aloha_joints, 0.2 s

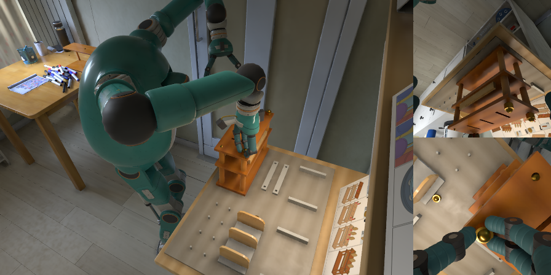R joints 118 89 -102 117 -69 80 117, 385 -303 206, 0 2 -100, -33 94 2, 8, tips 0 -14 145, 12 11 145, -12 12 146. L joints 113 71 -80 133 -72 53 97, 328 34 249, 12 -48 -87, 98 20 3, 126, tips 0 75 145, 12 -74 147, -12 -74 147. Torso joints 483. Base. Camera 323 -867 753, -6 75 -66, 100 4 -5
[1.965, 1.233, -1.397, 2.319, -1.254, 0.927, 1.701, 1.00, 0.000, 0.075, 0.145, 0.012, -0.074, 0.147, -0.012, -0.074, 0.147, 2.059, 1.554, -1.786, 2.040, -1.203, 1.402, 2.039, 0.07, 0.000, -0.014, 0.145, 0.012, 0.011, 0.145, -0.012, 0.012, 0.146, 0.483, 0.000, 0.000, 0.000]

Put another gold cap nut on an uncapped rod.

[1.963, 1.231, -1.398, 2.317, -1.254, 0.927, 1.700, 1.00, 0.000, 0.075, 0.145, 0.012, -0.074, 0.147, -0.012, -0.074, 0.147, 2.092, 1.562, -1.833, 2.050, -1.198, 1.376, 2.555, 0.00, 0.000, -0.003, 0.140, 0.012, 0.005, 0.143, -0.012, 0.004, 0.143, 0.484, 0.000, 0.000, 0.000]
